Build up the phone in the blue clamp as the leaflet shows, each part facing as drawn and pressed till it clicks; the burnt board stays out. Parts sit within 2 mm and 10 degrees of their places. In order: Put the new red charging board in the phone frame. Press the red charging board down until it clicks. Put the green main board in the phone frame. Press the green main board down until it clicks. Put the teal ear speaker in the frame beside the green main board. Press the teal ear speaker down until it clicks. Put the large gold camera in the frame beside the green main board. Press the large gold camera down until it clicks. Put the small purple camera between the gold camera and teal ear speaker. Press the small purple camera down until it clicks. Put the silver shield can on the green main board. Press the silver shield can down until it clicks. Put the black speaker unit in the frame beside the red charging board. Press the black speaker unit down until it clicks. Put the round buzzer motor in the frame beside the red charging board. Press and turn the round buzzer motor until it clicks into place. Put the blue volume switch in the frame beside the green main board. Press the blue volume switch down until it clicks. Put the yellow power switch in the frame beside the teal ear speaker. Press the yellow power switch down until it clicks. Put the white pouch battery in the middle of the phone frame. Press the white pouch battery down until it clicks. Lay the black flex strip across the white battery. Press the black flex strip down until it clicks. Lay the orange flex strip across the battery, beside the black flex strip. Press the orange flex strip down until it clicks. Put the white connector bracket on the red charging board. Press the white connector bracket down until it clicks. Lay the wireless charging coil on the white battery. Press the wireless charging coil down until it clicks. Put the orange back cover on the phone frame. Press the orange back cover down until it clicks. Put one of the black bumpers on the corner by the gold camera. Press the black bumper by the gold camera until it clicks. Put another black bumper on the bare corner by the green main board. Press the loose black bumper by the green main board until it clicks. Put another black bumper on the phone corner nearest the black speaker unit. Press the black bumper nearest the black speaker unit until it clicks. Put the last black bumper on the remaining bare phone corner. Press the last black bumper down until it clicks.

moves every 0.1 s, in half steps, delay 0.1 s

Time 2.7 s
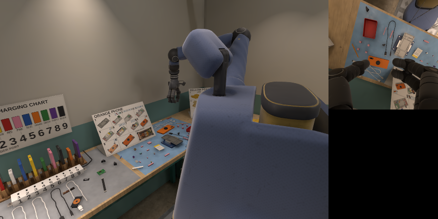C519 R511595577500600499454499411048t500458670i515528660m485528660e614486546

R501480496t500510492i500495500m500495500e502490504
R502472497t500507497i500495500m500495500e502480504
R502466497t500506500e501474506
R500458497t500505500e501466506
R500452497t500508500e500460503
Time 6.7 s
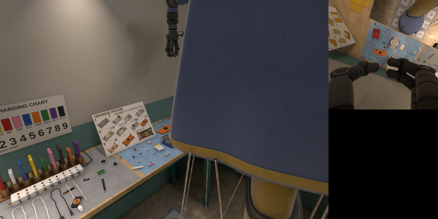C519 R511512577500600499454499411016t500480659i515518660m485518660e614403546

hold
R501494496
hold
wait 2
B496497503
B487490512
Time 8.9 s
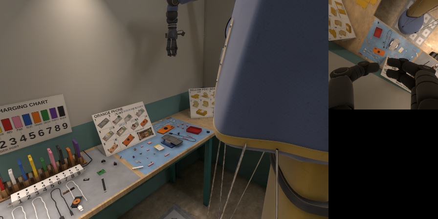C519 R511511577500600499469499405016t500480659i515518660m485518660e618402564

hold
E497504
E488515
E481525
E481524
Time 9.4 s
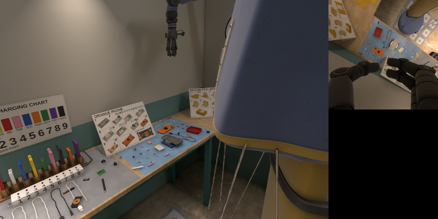C519 R510511577500600499470500405016t500480659i515518660m485518660e618402563

hold
hold
hold
hold
hold
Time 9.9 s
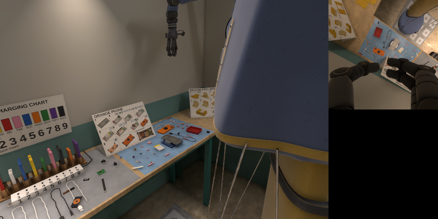C519 R511511577500600499470500405016t500480659i515518660m485518660e618402563

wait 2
R503498497
R504498498
R504498498500502500500
R506500500
R509502502499504502500
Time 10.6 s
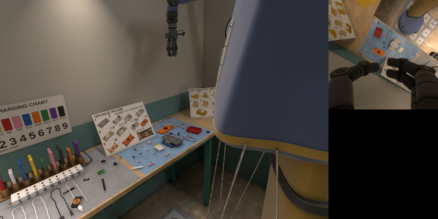C519 R511511577500600499469499405016t500480659i515518660m485518660e618402564

R510504504
R512506505500504503500
R513506506502506501500
R516508506500508500500
R516512506499508502500
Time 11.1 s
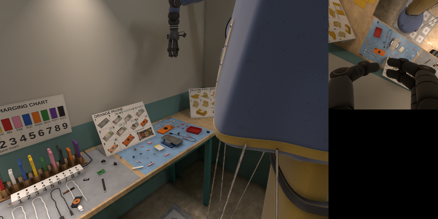C519 R514514579499600499465499406016t500480659i515518660m485518660e622406565

R516514506499508502500
R519516509499508502500
R520516510499508502500
R520520510500510503500
R520522507499510502500
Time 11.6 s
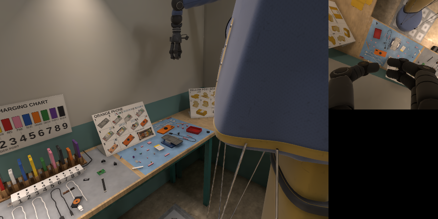C519 R518518583497600497458496409016t500480659i515518660m485518660e628412567

R520524507497510503500
R522526508497512503500e523540513
R522530508499512502500e524544515
R520532507499512502500e521544516
R517534505496512502500e522544514
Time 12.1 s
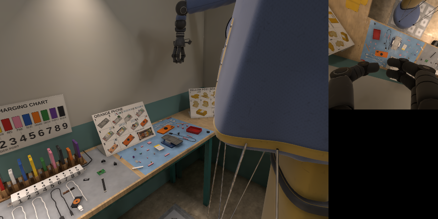C519 R523526585495600495449493414016t500480659i515518660m485518660e634421569

R517536502496512502500e519546514
R517538502497512500500e519546514
R516540500497510500500e519548514
R514542499496510502500e518548513
R511544496496512502500e517552515
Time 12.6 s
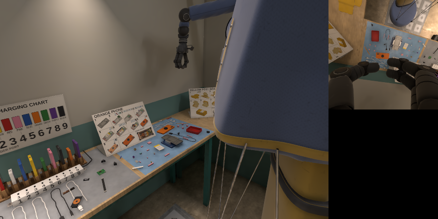C519 R527537587493599492441489420016t500480659i515518660m485518660e639433573

R508546494496512502500e514552515
R505548491497510500500e510552516
R504548490497510500500e505552515
R502548489496510499500e504556517
R499548486494510500500e504552514
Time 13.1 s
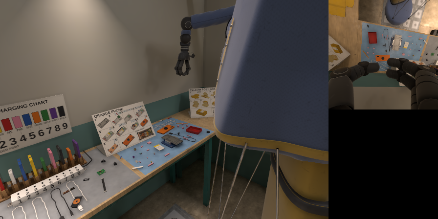C519 R528550586491599489433486427016t500480659i515518660m485518660e642447577

R496548483494510500500e498550514
R495548482497508500500e495552514
R492548479497506500500e495552514
R489548477496506499500e488554516
R486546477496508499500e487548515
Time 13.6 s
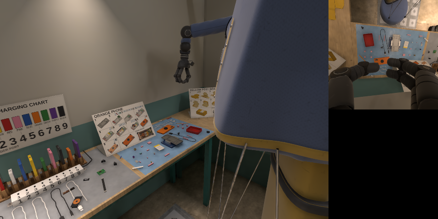C519 R526564582490598485428482433016t500480659i515518660m485518660e640460581

R483546477498506499500e484546515
R483544474498506499500e480544514
R481542473498504499500e480542514
R480540472498504499500e475538513
R477538472498504499500e477540514
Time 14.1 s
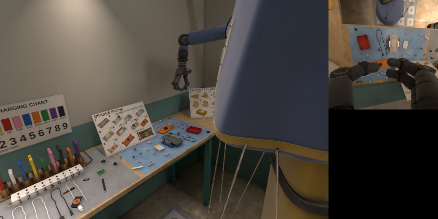C519 R521576576491598483424482437016t500480659i515518660m485518660e635472585

R477536472498504499500e473540513
R474532472500502497500e468530515
R477532472500502497500e467528514
R476530473500502497500e467528513
R474524475501502498500e467526514
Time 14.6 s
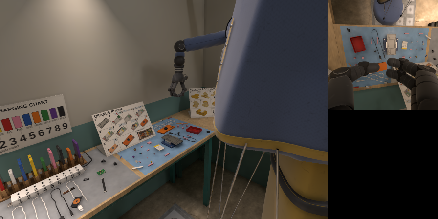C519 R515586570493598482422483439016t500480659i515518660m485518660e626481588

R476524473
R477522475504500498500
R477520477
R476518479503500497500
R477516480503502497500
